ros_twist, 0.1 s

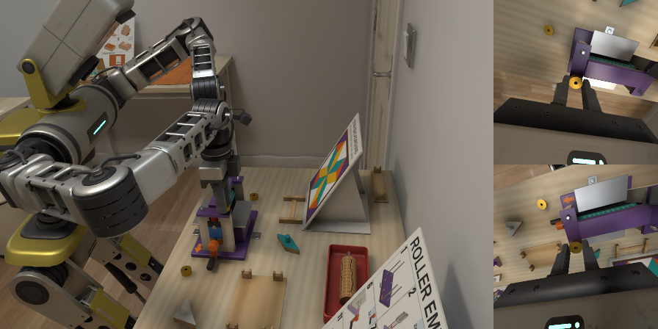R 401 -122 946, 1 0 -100, 15 99 0, 24. L 369 24 945, 0 0 -100, -15 -99 0, 24. Base. Camera 535 -863 1456, -9 87 -49, 100 5 -8

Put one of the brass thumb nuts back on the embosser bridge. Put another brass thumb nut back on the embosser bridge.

right_twist: {linear: {x: 0.000, y: 0.000, z: 0.000}, angular: {x: -0.03, y: -0.01, z: -2.26}}
right_gripper: {position: 0.000}
left_twist: {linear: {x: 0.000, y: 0.000, z: 0.000}, angular: {x: 0.00, y: -0.01, z: -2.23}}
left_gripper: {position: 0.000}
cmd_vel: {linear: {x: 0.000, y: 0.000}, angular: {z: 0.00}}
